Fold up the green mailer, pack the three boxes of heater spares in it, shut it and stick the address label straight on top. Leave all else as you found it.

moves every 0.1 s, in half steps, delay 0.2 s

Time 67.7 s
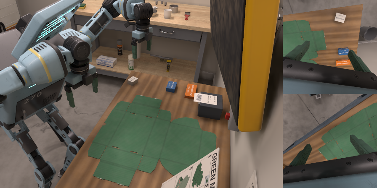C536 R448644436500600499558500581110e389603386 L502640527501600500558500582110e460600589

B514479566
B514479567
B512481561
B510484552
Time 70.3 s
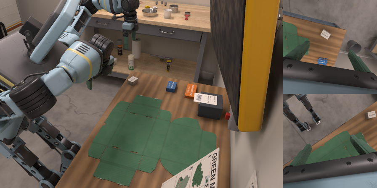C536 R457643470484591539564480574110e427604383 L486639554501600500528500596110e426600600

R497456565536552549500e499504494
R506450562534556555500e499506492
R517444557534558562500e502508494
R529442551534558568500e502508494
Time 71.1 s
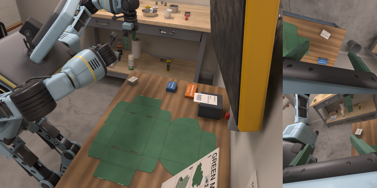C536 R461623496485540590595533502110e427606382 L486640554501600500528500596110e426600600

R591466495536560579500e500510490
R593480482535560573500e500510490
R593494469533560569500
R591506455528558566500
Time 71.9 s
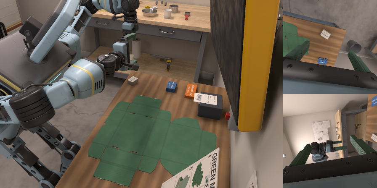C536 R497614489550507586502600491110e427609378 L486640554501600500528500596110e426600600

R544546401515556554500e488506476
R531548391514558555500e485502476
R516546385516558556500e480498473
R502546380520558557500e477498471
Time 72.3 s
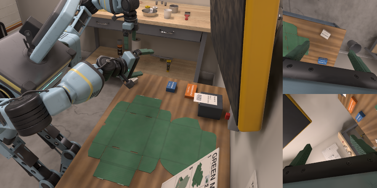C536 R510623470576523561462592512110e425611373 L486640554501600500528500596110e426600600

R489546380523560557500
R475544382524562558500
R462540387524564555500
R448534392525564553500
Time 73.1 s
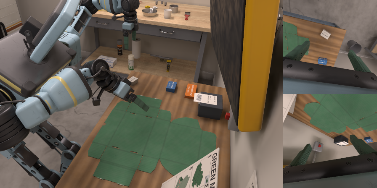C536 R500641422564576510452529583110e413611360 L486640554501600500528500596110e426600600

R424510441513550540500
R426504448511546538500
R431502456509540534500
R436498462507534530500
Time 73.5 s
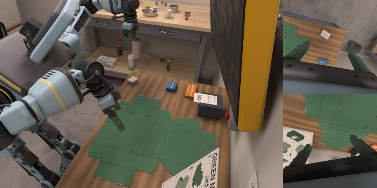C536 R484645407539592501484506598110e407610355 L486640554501600500528500596110e426600600

R439496468505530526500
R446494472502528524500
R452494477502522521500
R460494483501518518500
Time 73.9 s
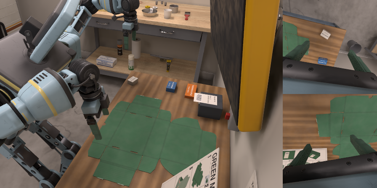C536 R469645398517598500510498600110e402610351 L486640554501600500528500596110e426600600

R468494486502514514500
R476496489502510511500e496506495
R483498493500508507500e501508496
R492500497499504504500e501504498
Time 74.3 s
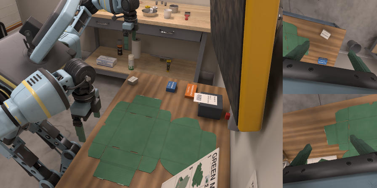C536 R460643394504600500524499597110e399610350 L486640554501600500528500596110e426600600

hold
R500500500
hold
hold
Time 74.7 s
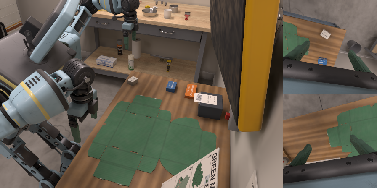C536 R458643393500600500528500596110e399611349 L486640554501600500528500596110e426600600

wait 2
L499500504498498499500
L498500509498496499500
L498500513498494499500
L498500516497494498500e487508510
L497500518495492496500e483510513
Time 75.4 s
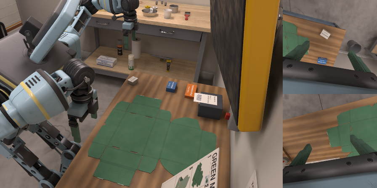C536 R458643393500600500527500596110e399611349 L486640555501600499527500596110e425601601

L496500519495490496500e484514515
L496502522494490498500e484518518
L497504525494488498500e483522520
L495506526492488497500e482526521
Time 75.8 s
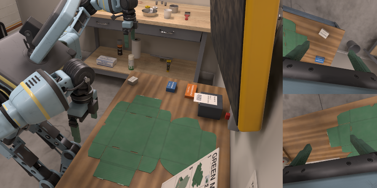C536 R458643393500600500527500596110e399611349 L485640559504600496521503598110e422603604

L495506526491488496500e482530521
L495508524490486497500e483532520
L496512522490486497500e486536519
L499514519490488497500e487538520
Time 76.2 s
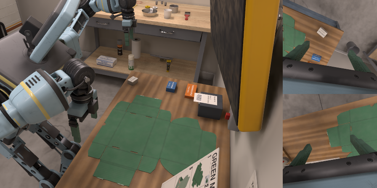C536 R458643393500600500527500596110e399611349 L484640565507599491513509599110e418609608

L499516514490488497500
L500518510488490499500
L501518506487490498500
L504518501487490498500e503548512
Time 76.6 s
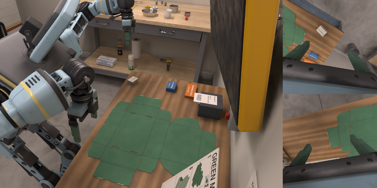C536 R458643393500600500527500596110e399611349 L484643569510598483503517599110e415617613

L506518495488492499500e510552510
L510518487488496499500e515548506
L511516481488496499500e520546503
L513514475488498499500e526542499
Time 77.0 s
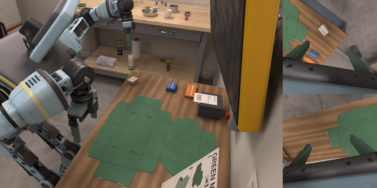C536 R458643393500600500527500596110e399611349 L485647569513596474496526596110e416628615

L515514466490500500500e532542497
L515512459490502500500e540536493
L517510450492504501500e545536486
Re499498502 L517508443492508504500e551530481
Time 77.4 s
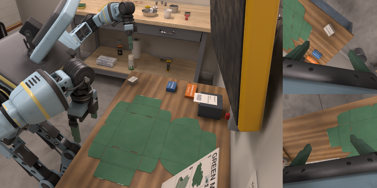C536 R458643393500600500527500596110e399611349 L487651564514593466495535594110e421637615

L518508436494512505500e559522477
R500500500 L517504423495514506500e570514470
L513502418498516506500e570508462
L510498420501516506500e568500458
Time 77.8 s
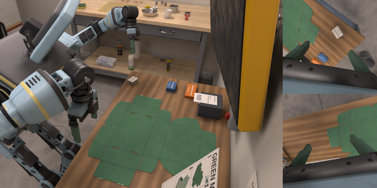C536 R458643393500600500527500596110e399611349 L491653553510591460499540592110e432644612

L506496422505518506500e565490456
L503492422508518506500e564480450
L499490424512516504500e561472448
L497488430513514502500e552468449
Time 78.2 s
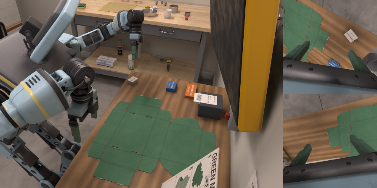C536 R458643393500600500527500596110e399610349 L493653536500592460508540591110e447644602

Re500500500 L494486438514514501500e544462451
L494486444516512499500e537454450
L492486450518510499500e531454451
L492484457518508496500e525452453
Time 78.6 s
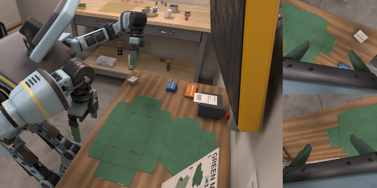C536 R458643393500600500527500596110e399610349 L493650520494595470518531593110e459637591

L493486462518506496500e519456457
L494484468516504495500e514456461
L495486474515504494500e509462467
L495488479515504494500e507466470
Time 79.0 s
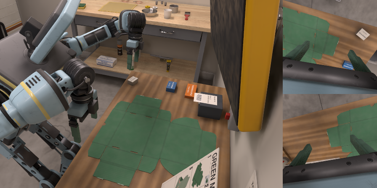C536 R458643393500600500527500596110e399611349 L491647511494598484524517595110e464627581

L495490484514502495500e505470474
L495492486511500496500e502472477
L497492490508500496500e500478483
L498494493507502498500e500482487
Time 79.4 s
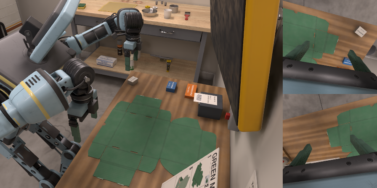C536 R458643393500600500527500596110e399610349 L490644506498600495527506596110e466619574

L498496496
hold
hold
hold
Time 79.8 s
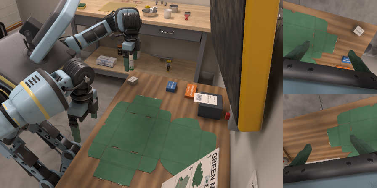C536 R458643393500600500527500596110e399610349 L490643504500600500528500596110e466615572

R525514521500500500490 L528520479500500500460
R549530544 L555538456500500500460
R569540558 L573552445500500500460
R575542563 L578556441501500498460
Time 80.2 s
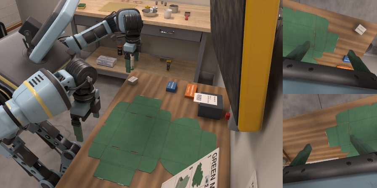C536 R461645396500600500527500596103e401611350 L493645501500600500528500596100e467616570

R573542566 L578556438500500497460e528514426
R573544566e565508563 L575552439500500497460
R574544565501500498500 L565544449500500497460
R571542562 L550536462500500500465
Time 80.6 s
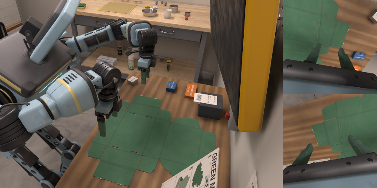C536 R477654410499600500528500596100e416613361 L510657488500600500528500596043e474620555

R558534553 L527520480
R545524541 L508506493
R525512521 L500498500
R507506508
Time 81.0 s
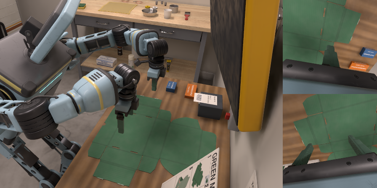C536 R491662422499600500528500596100e429616375 L519663482499600500528500596000e477623544

hold
hold
R507538510 L522536511
R515580521e517534510 L543576522
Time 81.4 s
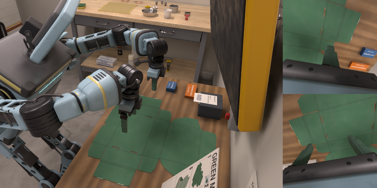C536 R493663424500600500528500596100e431617379 L519663481500600500528500596000e477623544

R521610528e524548518 L559604531
R520612530e526554522 L561606532
R514610525e523556519 L550604527
R510598517e518546513 L539594519
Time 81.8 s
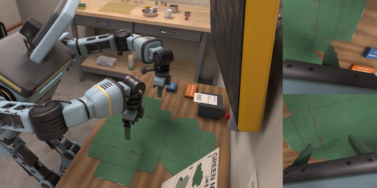C536 R496681428500600500527500596100e434624381 L528679487500600500527500596000e478630544

R504576508 L522576511
R502550501 L507554500
R500528500 L497524483
L494510471
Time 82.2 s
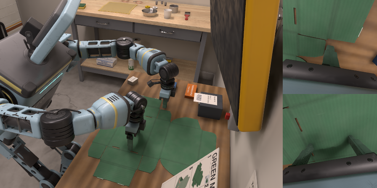C536 R498698431500600500528500596099e438634384 L535698490500600500527500596000e480641543

L496506475500500500500e498496489
Le499492492
hold
hold
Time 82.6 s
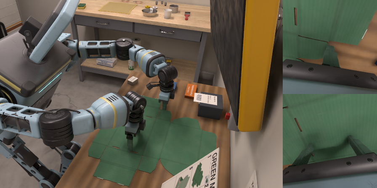C536 R498698431501600500528499596099e438634384 L534699489501600502526498596000e480642541

R500528500 L497488483
L498472486493502502500
R498530499 L497464483481502506500
L496468482468500509500
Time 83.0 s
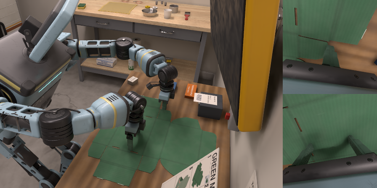C536 R498698431501600500528499596100e438634384 L534698488501600502527498596000e480641541

L495474479462500511500
L493476475460502513500
L493480472460502513500
L493484470463502510500
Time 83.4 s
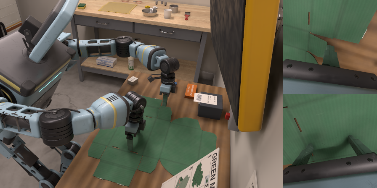C536 R498698431501600500528499596100e438634384 L534691487495598481526520594000e479640546

L490492460475500504500
L490494453491496496500
L487492443507496488500e503480482
L487490440519496481500
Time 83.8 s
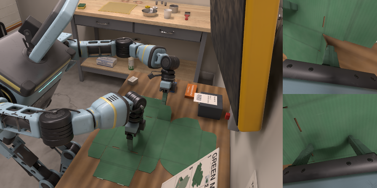C536 R498698431501600500528499596100e438634384 L532687480491591460525541588000e479644551

L486498442523496479500
L489510444521496481500
L490524453520496483500
L493532460516498485500
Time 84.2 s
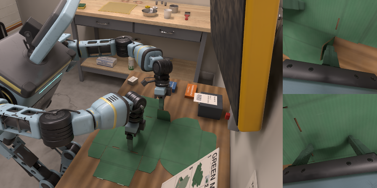C536 R498698431501600500528499596100e438635384 L528686468505596472527525593000e480639545

L494538468514500491500
L496540475514500495500
L499526484
hold
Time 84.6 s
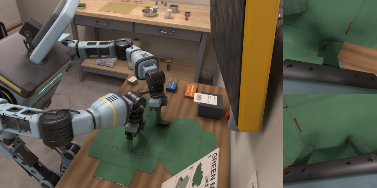C536 R498698431501600500528499596100e438635384 L526693460514598485527511596000e480639535

L504504501
hold
hold
L503502500
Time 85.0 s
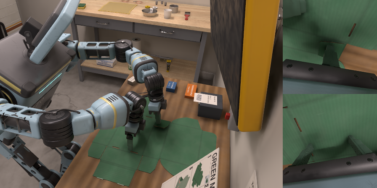C536 R498698431501600500528499596100e438634384 L526695458515598487527509596000e480640532

L504504498
L506504499
hold
hold
hold
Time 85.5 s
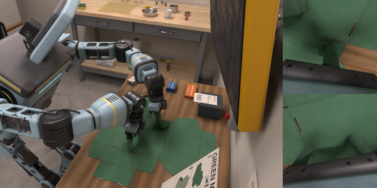C536 R498698431501600500528499596100e438634384 L526695458515598487527509596000e480640532

L484484528501502516500e500486520
L461464556500506530500
L442460562503522527500
L429476552505542514500
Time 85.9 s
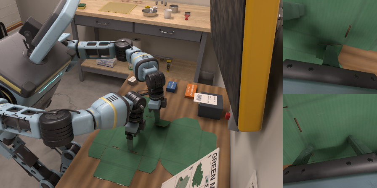C536 R498698431501600500528499596100e438634384 L523692462508599487527511596000e480639533

L421486543505556504500
L413492540506566499500e490488560
L408494537504568498500e490490554
L409496532505568496500e489490549
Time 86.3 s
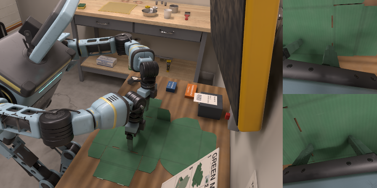C536 R498698431501600500528499596100e438634384 L507687473496599489556511582000e479637547

L409502519505570496500
L410506503504570495500
L409514485502568497500
L411518472505568496500
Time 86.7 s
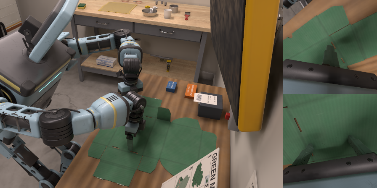C536 R498698431501600500528499596100e438634384 L487686478497600494589505545000e477635556

L415520464505568496500e510498453
L419524465504564495500e509500447
L433532470502552497500e507506450
L449542478503538500500
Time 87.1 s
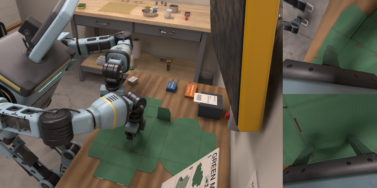C536 R498698431501600500528499596100e438634384 L468690473499600499600501496000e478635550

L475544487500520500500
L494544495
L516524495
L532510491
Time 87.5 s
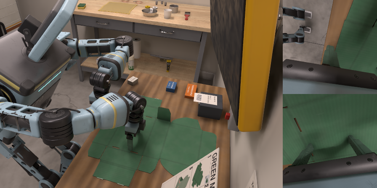C536 R498698431501600500528499596100e438633384 L458699469501600500596499473000e480638542

L534510491
hold
hold
L519494494
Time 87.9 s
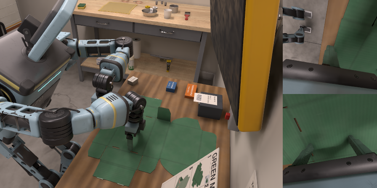C536 R498698431502600500528499596100e438634384 L461699468499600500596501472000e480640542

L522476494499498494500
L523466492496498482500
L522466491488498469500
L524468491480500463500
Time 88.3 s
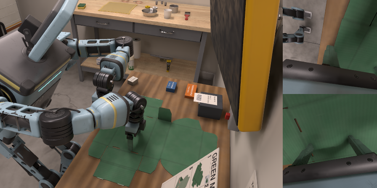C536 R498698431502600500528499596099e438634384 L462697468501600500596499472000e480639542

L527470490475502464500
L528474489472504467500
L531478488473504470500
L541486485471506481500e492500544
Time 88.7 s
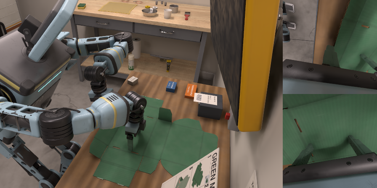C536 R499698431502600500528499596099e438634384 L464691467525596487592473473000e479634544

L550494482474508498500e492514558
L559494484479508519500
L564492485482506531500
L561496485485504536500
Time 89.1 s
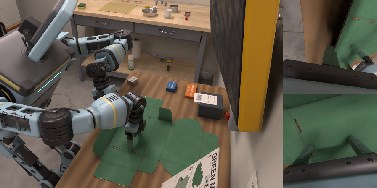C536 R499698431502600500528499596099e438634384 L471688465530590468588461474000e478635554

L557502487488504536500
L551512488493502532500
L543516489497500528500
L526514495500498517500
